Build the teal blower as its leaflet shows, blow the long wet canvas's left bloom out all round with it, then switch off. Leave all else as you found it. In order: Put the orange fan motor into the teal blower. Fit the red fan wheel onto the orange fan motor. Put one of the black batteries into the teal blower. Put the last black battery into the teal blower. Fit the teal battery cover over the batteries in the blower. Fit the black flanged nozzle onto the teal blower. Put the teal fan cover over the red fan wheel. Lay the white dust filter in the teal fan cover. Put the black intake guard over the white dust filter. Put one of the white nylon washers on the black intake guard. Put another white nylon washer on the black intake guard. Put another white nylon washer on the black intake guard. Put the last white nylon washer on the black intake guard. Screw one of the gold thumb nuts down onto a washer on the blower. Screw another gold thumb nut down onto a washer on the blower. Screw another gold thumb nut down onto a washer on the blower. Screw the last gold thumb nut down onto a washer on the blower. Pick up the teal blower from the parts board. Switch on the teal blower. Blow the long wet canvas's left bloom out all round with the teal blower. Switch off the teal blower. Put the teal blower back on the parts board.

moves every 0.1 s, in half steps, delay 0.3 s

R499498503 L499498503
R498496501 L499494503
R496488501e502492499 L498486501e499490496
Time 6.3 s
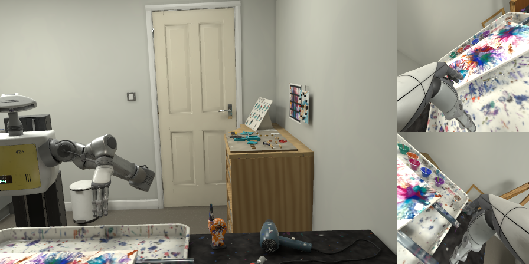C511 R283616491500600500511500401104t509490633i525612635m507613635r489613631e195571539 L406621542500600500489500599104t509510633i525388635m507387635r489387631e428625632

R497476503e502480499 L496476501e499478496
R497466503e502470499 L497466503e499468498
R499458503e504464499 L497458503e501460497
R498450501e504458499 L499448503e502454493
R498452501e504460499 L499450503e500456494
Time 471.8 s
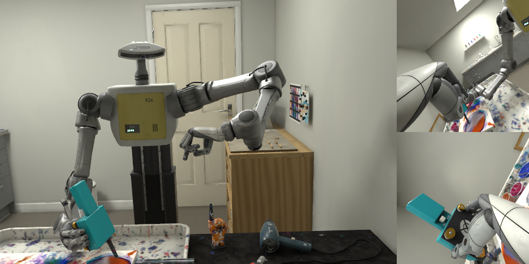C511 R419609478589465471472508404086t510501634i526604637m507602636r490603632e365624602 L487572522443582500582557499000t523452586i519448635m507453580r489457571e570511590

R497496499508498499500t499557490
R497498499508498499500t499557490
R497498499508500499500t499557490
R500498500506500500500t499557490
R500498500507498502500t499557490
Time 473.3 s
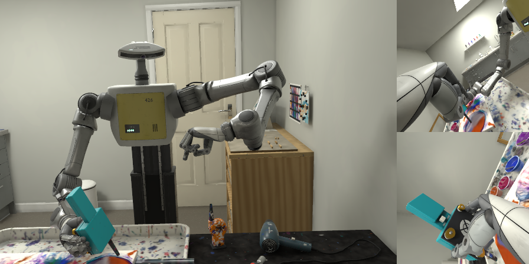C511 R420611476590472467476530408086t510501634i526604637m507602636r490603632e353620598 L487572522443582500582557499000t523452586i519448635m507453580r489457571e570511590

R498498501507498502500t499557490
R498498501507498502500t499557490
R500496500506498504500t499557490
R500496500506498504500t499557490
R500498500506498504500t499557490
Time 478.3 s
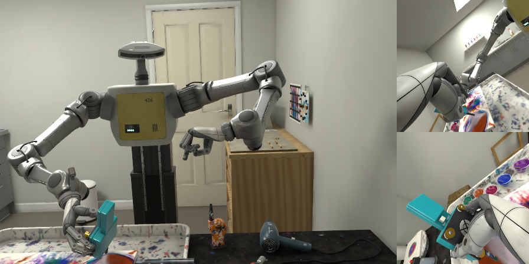C511 R426612473591535479465539415086t510501634i526604637m507602636r490603632e328581570 L487572522443582500582557499000t523452586i519448635m507453580r489457571e570511590

Rt499557490
R501496504497498503500t499557490
R501494504496498508500t499557490
R501494504496498508500t499557490
R501494504498498505500t499557490
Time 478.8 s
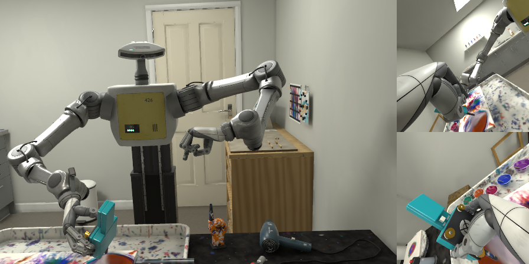C511 R426612473591535479466539415086t510501634i526604637m507602636r490603632e328581570 L487572522443582500582557499000t523452586i519448635m507453580r489457571e570511590

R501494504498498505500t499557490
R501494504496498506500t499557490
R501494504496498506500t499557490
R501494504496498506500t499557490
R499494504496496506500t499557490
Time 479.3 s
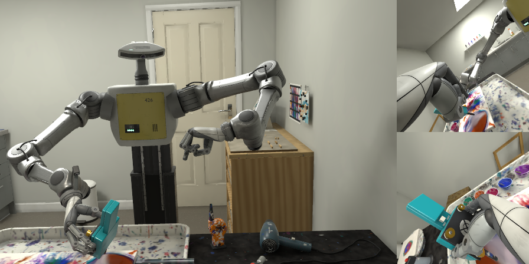C511 R427612473589541480465534413086t510501634i526604637m507602636r490603632e328579569 L487572522443582500582557499000t523452586i519448635m507453580r489457571e570511590

R499494504496496506500t499557490
R499494504494498506500t499557490
R499496504493498504500t499557490
R501496504495498504500t499557490e504494494
R501494504495498504500t499557490
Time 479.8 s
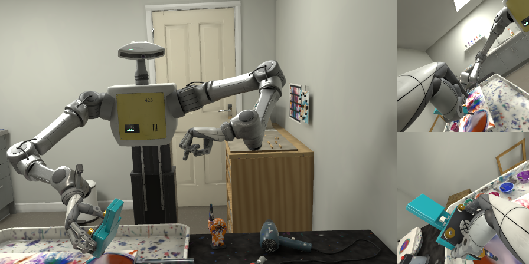C511 R427611474587546480465528410086t510501634i526604637m507602636r490603632e329578569 L487572522443582500582557499000t523452586i519448635m507453580r489457571e570511590

R499492504495498504500t499557490
R500496506495498504500t499557490
R499494504493498504500t499557490
R499494504493498504500t499557490
R499496504493498504500t499557490
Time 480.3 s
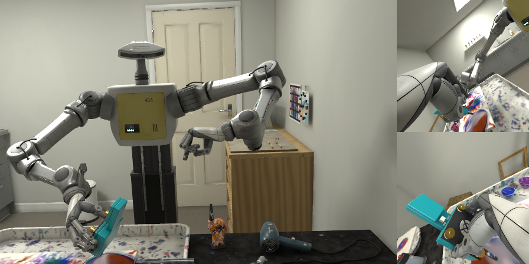C511 R428611474585548480466523409086t510501634i526604637m507602636r490603632e329578568 L487572522443582500582557499000t523452586i519448635m507453580r489457571e570511590

R500496506493498504500t499557490
R500494506494498502500t499557490
R499494504494498502500t499557490
R499494504492498503500t499557490
R499494504492498503500t499557490
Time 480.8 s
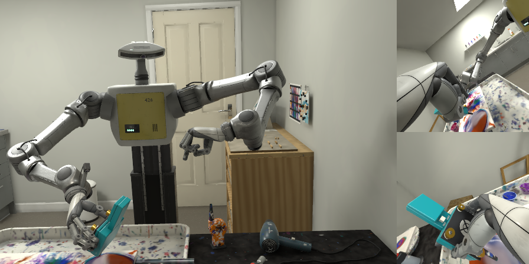C511 R429611475584550478467515407086t510501634i526604637m507602636r490603632e329579569 L487572522443582500582557499000t523452586i519448635m507453580r489457571e570511590

R502494506492498503500t499557490
R500494506492498503500t499557490
R500496506494498502500t499557490
R499496504494496500500t499557490
R499494504492496501500t499557490
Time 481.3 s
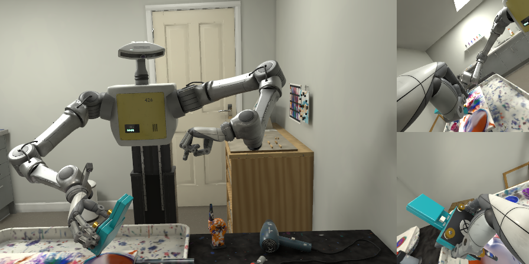C511 R429610475582551477468508406086t510501634i526604637m507602636r490603632e329581570 L487572522443582500582557499000t523452586i519448635m507453580r489457571e570511590

R498494507492498503500t499557490
R498494507492498501500t499557490
R498494505492498501500t499557490
R498496505494498500500t499557490
R500496506494498500500t499557490
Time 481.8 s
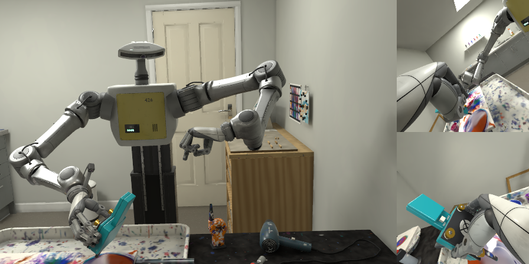C511 R429610476582552476471502404086t510501634i526604637m507602636r490603632e329583571 L487572522443582500582557499000t523452586i519448635m507453580r489457571e570511590

R500494506492498501500t499557490
R498494505491498499500t499557490
R498496505493498498500t499557490
R498496507493498498500t499557490
R498494507491498499500t499557490
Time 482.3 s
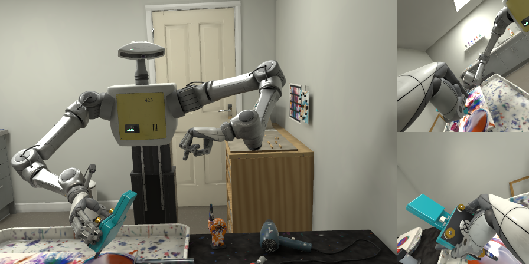C511 R430609477582551474472494404086t510501634i526604637m507602636r490603632e329586573 L487572522443582500582557499000t523452586i519448635m507453580r489457571e570511590

R498494507491498499500t499557490
R498494505493498498500t499557490
R498496505493498498500t499557490e506510504
R498496505493498498500t499557490
R498496507493498498500t499557490
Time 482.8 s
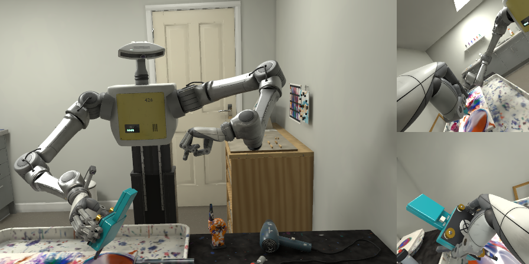C511 R430609478583548472474488404086t510501634i526604637m507602636r490603632e330591576 L487572522443582500582557499000t523452586i519448635m507453580r489457571e570511590

R498496507493498498500t499557490
R498496507492498496500t499557490
R498494505492498496500t499557490
R498494505492498496500t499557490
R498496505492498496500t499557490
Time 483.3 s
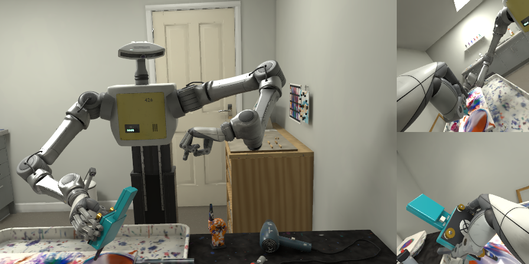C511 R430608478584545470476481405086t510501634i526604637m507602636r490603632e331596580 L487572522443582500582557499000t523452586i519448635m507453580r489457571e570511590

R496496506492498496500t499557490
R496496506492498496500t499557490
R498494505492498496500t499557490
R498496505494500496500t499557490
R496496506494500496500t499557490
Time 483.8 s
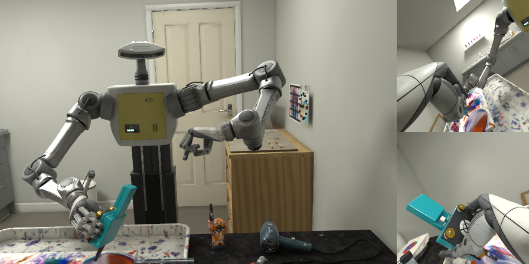C511 R429608479586540469477475406086t510501634i526604637m507602636r490603632e334602584 L487572522443582500582557499000t523452586i519448635m507453580r489457571e570511590

R496496506494498496500t499557490
R496496506494498494500t499557490
R496496506494498494500t499557490
R496498508494498494500t499557490
R496496506494498494500t499557490
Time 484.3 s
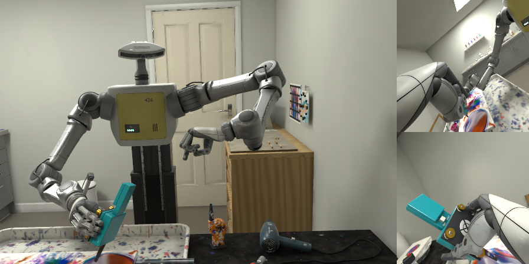C511 R429607480588536468478471407086t510501634i526604637m507602636r490603632e337606587 L487572522443582500582557499000t523452586i519448635m507453580r489457571e570511590

R498496505494498496500t499557490
R495494504494498496500t499557490
R495496504494500494500t499557490
R495498504496500493500t499557490
R498496505496498493500t499557490
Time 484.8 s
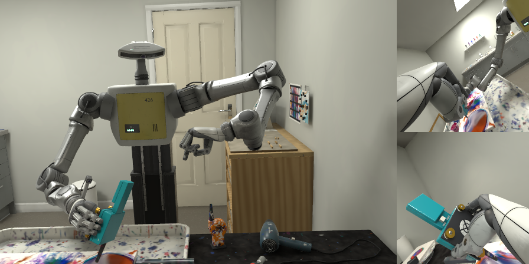C511 R429607480590530468478467408086t510501634i526604637m507602636r490603632e341612592 L487572522443582500582557499000t523452586i519448635m507453580r489457571e570511590

R496496506496498493500t499557490
R495498504496500495500t499557490i498479502
Rt499557490
Rt499557490
Rt499557490
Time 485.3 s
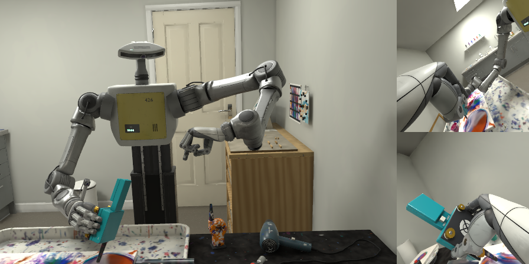C511 R428607481592523468477464409086t510501634i526604637m507602636r490603632e348617596 L487572522443582500582557499000t523452586i519448635m507453580r489457571e570511590

Rt499557490
R497496503499498498500t499557490
R496496506496498495500t499557490
R496496506496498493500t499557490
R495498504496498493500t499557490
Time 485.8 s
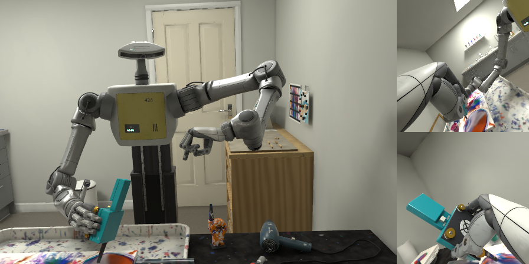C511 R428607481592523468477464410086t510501634i525604637m507602636r489603632e348617596 L487572522443582500582557499000t523452586i519448635m507453580r489457571e570511590

R495498504496500493500t499557490i499479502
R495496504497500492500t499557490
R495496504497498492500t499557490
R495498504497498492500t499557490
R495498504497498492500t499557490
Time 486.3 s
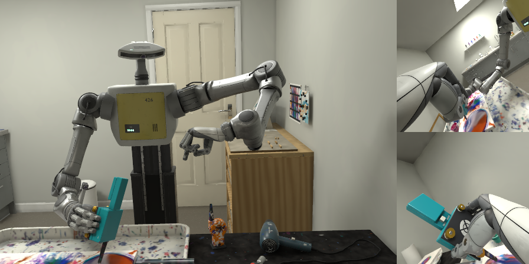C511 R427607482594516468476462411086t510501634i525604637m507602636r489603632e352620599 L487572522443582500582557499000t523452586i519448635m507453580r489457571e570511590

R495498504497498492500t499557490
R495496504497500492500t499557490
R495498504497500492500t499557490
R494498502497498492500t499557490
R494496502497498492500t499557490
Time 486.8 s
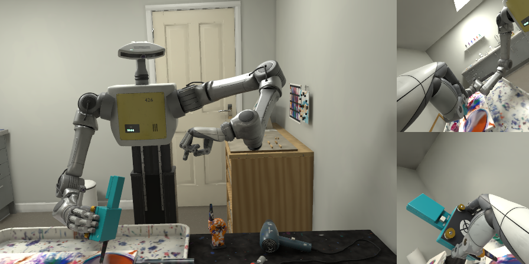C511 R426606482595509470475461411086t510501634i525604637m507602636r489603632e356621600 L487572522443582500582557499000t523452586i519448635m507453580r489457571e570511590

R495496504499498492500t499557490
R495498504499498492500t499557490
R494498502499500492500t499557490
R496498501499500492500t499557490
R497498503500498494500t499557490
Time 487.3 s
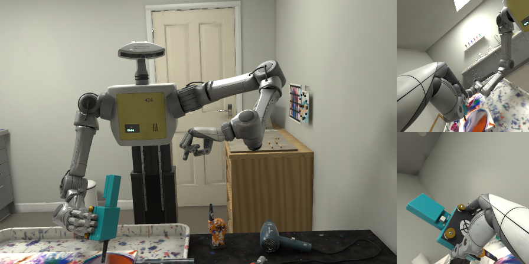C511 R425606482596502471474462411086t510501634i525604637m507602636r489603632e360623601 L487572522443582500582557499000t523452586i519448635m507453580r489457571e570511590

R497496503500498494500t499557490
R494498502499498492500t499557490
R494498502499498492500t499557490
R494496502501500491500t499557490
R494498502502500493500t499557490
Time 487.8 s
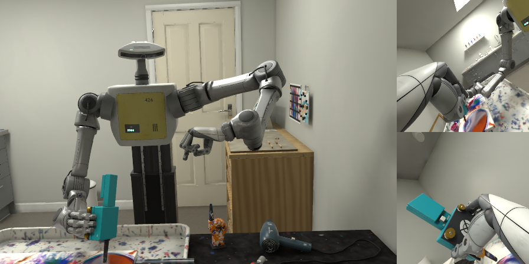C511 R425606482596495472472463411086t510501634i525604637m507602636r489603632e362623601 L487572522443582500582557499000t523452586i519448635m507453580r489457571e570511590

R496498501502498493500t499557490
R496498501501498491500t499557490
R496498501501498491500t499557490
R496498501502498493500t499557490e515500495
R494498502502500493500t499557490
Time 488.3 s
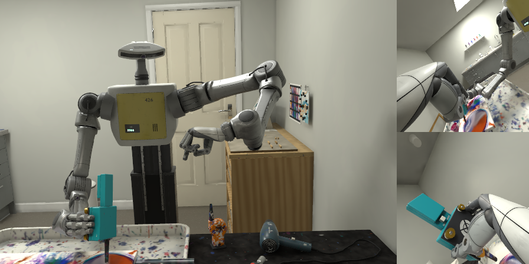C511 R424606482596488473471466410086t510501634i525604637m507602636r489603632e364623601 L487572522443582500582557499000t523452586i519448635m507453580r489457571e570511590

R494498502502500493500t499557490
R496496501502498493500t499557490
R496498501502498493500t499557490
R496500501504500492500t498557490
R496498501504500492500t498557490
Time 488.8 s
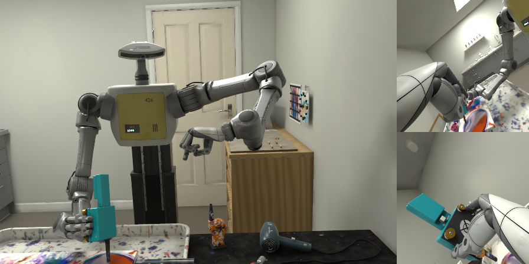C511 R423606482595482474470470409086t510501634i525604637m507602636r489603632e367624601 L487572522443582500582557499000t523452586i519448635m507453580r489457571e570511590

R496498501504498492500t498557490
R496498501504498492500t498557490
R494498500502498495500t498557490
R496498499502500495500t498557490
R496498501504500494500t498557490
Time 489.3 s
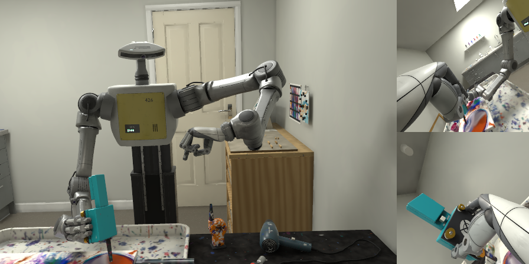C511 R422607481594476475469475408086t510501634i525604637m507602636r489603632e368624601 L487572522443582500582557499000t523452586i519448635m507453580r489457571e570511590

R496498501504498494500t498557490
R496498501504498494500t498557490
R496498501504498494500t498557490
R496498501506500494500t498557490
R496498499506500494500t498557490
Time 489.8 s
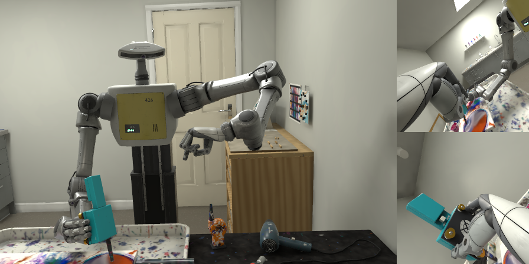C511 R422607481593472475469480407086t510501634i525604637m507602636r489603632e368624601 L487572522443582500582557499000t523452586i519448635m507453580r489457571e570511590

R498498501504498494500t498557490
R498498501504498494500t498557490
R498498501504500494500t498557490
R498498501507500496500t498557490
R496498499507498496500t498557490
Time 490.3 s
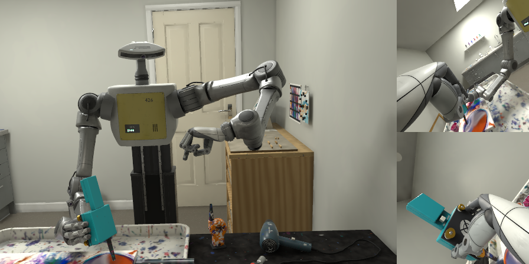C511 R421607480591468475469487406086t510501634i525604637m507602636r489603632e368624601 L487572522443582500582557499000t523452586i519448635m507453580r489457571e570511590

R496498499505498496500t498557490
R498500501505498496500t498557490
R498498501507498496500t498557490
R496498501507500496500t498557490
R496498501505500496500t498557490
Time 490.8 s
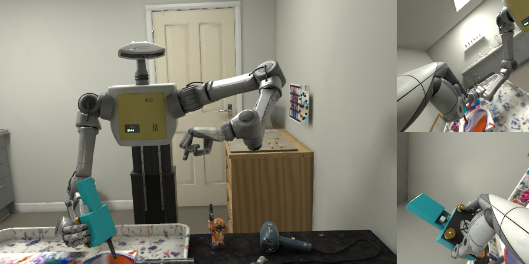C511 R421608479590466474470493405086t510501634i525604637m507602636r489603632e368624601 L487572522443582500582557499000t523452586i519448635m507453580r489457571e570511590

R498498501508498497500t498557490
R497498499508498497500t498557490i500479502
R497498499506500498500t498557490
R498498501506500498500t498557490
R498498501508498497500t498557490
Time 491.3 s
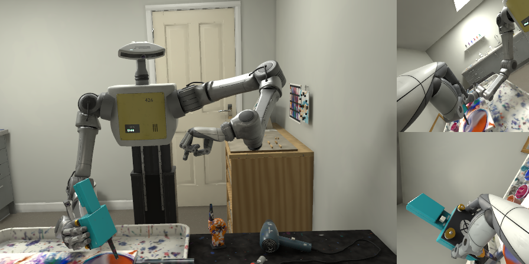C511 R420608479589465473471501404086t510501634i525604637m507602636r489603632e367624602 L487572522443582500582557499000t523452586i519448635m507453580r489457571e570511590

R498498501508498497500t498557490
R497498499508498497500t498557490
R498498501508498497500t498557490
R498496501506500500500t498557490
R498498501506500500500t498557490
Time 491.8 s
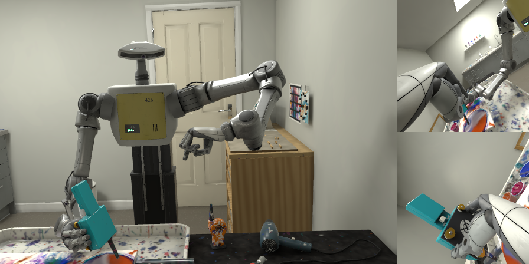C511 R420609478589464471473509404086t510501634i526604637m507602636r490603632e364624601 L487572522443582500582557499000t523452586i519448635m507453580r489457571e570511590

R498498501506498500500t498557490i499479502
R498498501508498499500t498557490
Rt498557490
Rt498557490
R498496501t498557490
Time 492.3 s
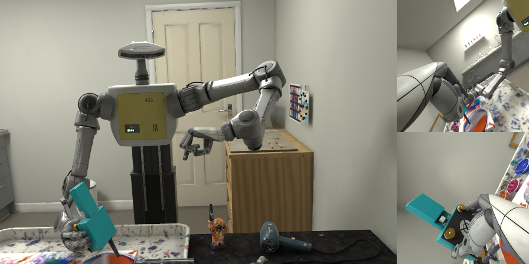C511 R420609477589466470474516405086t510501634i526604637m507602636r490603632e361623601 L487572522443582500582557499000t523452586i519448635m507453580r489457571e570511590

Rt498557490
R499496503t498557490
Rt498557490
Rt498557490
Rt498557490
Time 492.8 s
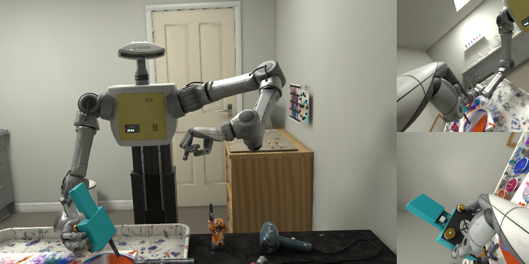C511 R420609477589466469474517405086t510501634i526604637m507602636r490603632e361623601 L487572522443582500582557499000t523452586i519448635m507453580r489457571e570511590

R499494503t498557490
Rt498557490
Rt498557490
Rt498557490
R497492503t498557490
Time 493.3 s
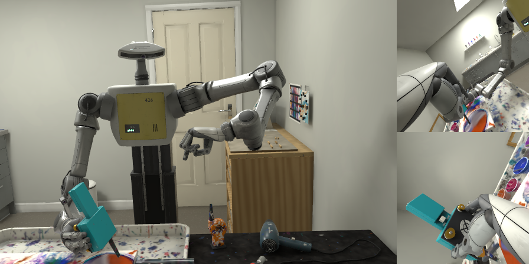C511 R420609477589466469474517405086t510501634i526604637m507602636r490603632e361623601 L487572522443582500582557499000t523452586i519448635m507453580r489457571e570511590

R490476501t499557490
R483458499t499557490
R478440497501500502500t499557490
R474430498501498504500t499557490
R474434505501498508500t499557490
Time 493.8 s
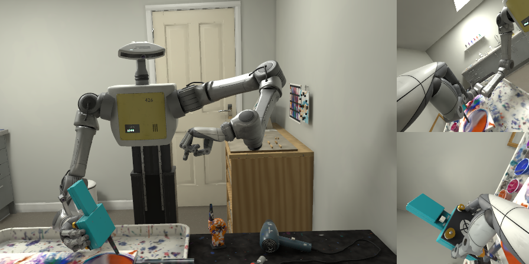C511 R419606477589466469474517405086t510501634i526604637m507602636r490603632e360623601 L487572522443582500582557499000t523452586i519448635m507453580r489457571e570511590

R475444513501496516500t499557490
R480460528501492529500t499557490
R484474541502490542500t499557490
R486482547501488546500t499557490r500492500
R487486549500486549500t499557490e385384474
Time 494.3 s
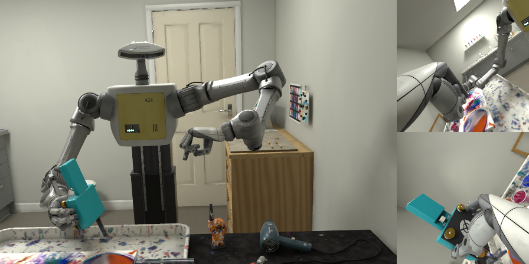C511 R413591478593476471474516405086t510501634i526604637m507602636r490603632e343616597 L487572522443582500582557499000t523452586i519448635m507453580r489457571e570511590

R490486550500486551500t499557490
R492486551502486550500t499557490r500491501
R491486549502488548500t499557490r500490501
R491486549500488549500t499557490
R491486549500486551500t499557490r501491501
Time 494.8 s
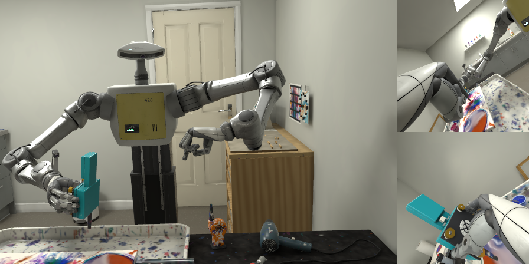C511 R411589491596519481479507402086t510501634i526604637m507602636r490603632e311589591 L487572522443582500582557499000t523452586i519448635m507453580r489457571e570511590

R491486549502486550500t499557490
R493486549502488550500t499557490e500350468
R495486548502488550500t499557490i498479502
R496486546501486546500t499557490
R497488541502488542500t499557490
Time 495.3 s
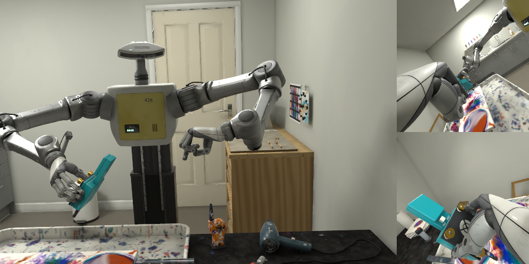C511 R408588504580560491488501401086t510501634i526604637m507602636r490603632e299550584 L487572522443582500582557499000t523452586i519448635m507453580r489457571e570511590

R498490532503490533500t499557490
R500492523502492525500t499557490
R500494513t499557490
Rt499557490
R499496503t499557490
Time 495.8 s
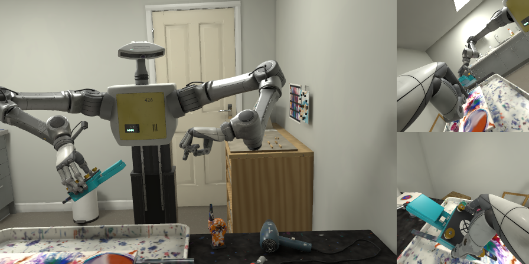C511 R406587515553585498497500400086t510501634i526604637m507602636r490603632e302523580 L487572522443582500582557499000t523452586i519448635m507453580r489457571e570511590

Rt499557490
Rt499557490r500492500
Rt499557490
R501496502t499557490
R503496501t499557490r500490501
Rt499557490
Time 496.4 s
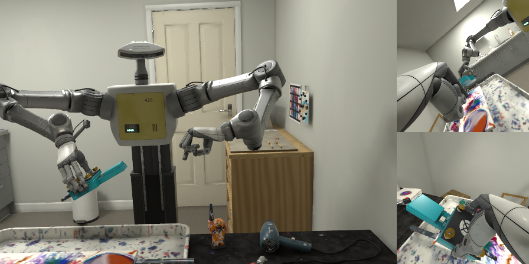C511 R406587516550586499499500400086t510501634i526604637m507602636r490603632e303520579 L487572522443582500582557499000t523452586i519448635m507453580r489457571e570511590

Rt499557490
Rt499557490r500491501
Rt499557490
Rt499557490 L487494505499500498500
Rt499557490 L470492504500500494500
Rt499557490 L446488504501500489500
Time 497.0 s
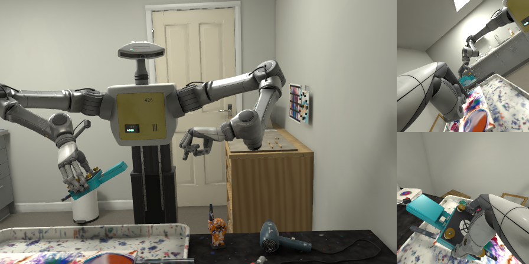C511 R406587516550586499499500400086t510501634i525604637m507602636r490603632e303520578 L487572522443582500582557499000t523452586i519448635m507453580r489457571e570511590

Rt499557490 L427482502501500485500
R497498503t499557490 L411480501500500481500
Rt499557490 L399478501499500477500
Rt499557490 L393476503499500477500e429448446
Rt499557490 L391474503499500477500
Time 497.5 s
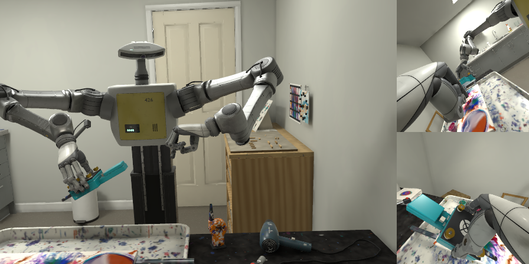C511 R407587516550586499499500400086t510501634i525604637m507602636r490603632e303520578 L475570522451587501587549499000t523452587i519448635m507453580r489457571e566507586

Rt499557490 L391476503498500475500
Rt499557490 L391476503498500475500
Rt499557490 L391476503499500477500
Rt499557490 L393476503499498477500
Rt499557490 L404482503497498480500
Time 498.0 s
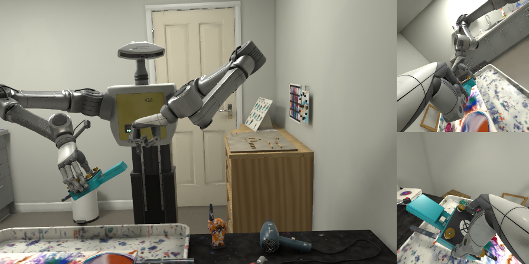C511 R406587516550586499499500400086t510501634i525604637m507602636r490603632e303521579 L446564521472596501596528499000t523452586i519448635m507453580r489457571e547493573

Rt499557490 L418490502499500484500
Rt499557490 L444510502499500490500
Rt499557490 L467538503
Rt499557490 L484554503
Rt499557490 L489556504
